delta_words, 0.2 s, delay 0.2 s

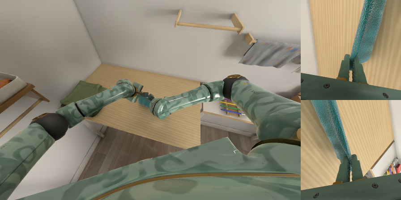R 103 523 319, 30 81 50, 43 -59 68, 6. L -62 527 424, 30 82 50, -44 58 -69, 8. Base. Head -14 54. Camera 1458, 0 81 58, 100 0 0

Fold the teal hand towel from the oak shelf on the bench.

R left 12 down 28 near 21 cw 1 open 1 L left 12 down 28 near 19 cw 1 close 2 B500500500
